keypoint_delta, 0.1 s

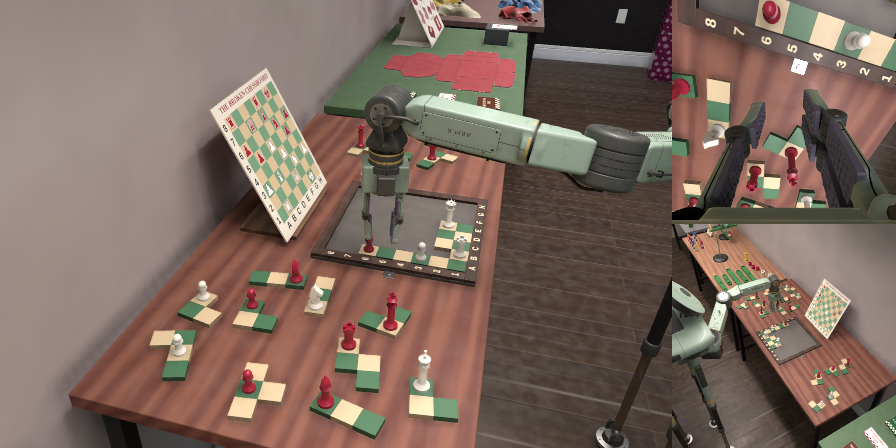R 92 602 951, 0 100 0, 100 0 -1, 36. Base. Camera 731, 0 53 85, 100 -1 0

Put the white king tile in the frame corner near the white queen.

R511500445503500481497500517
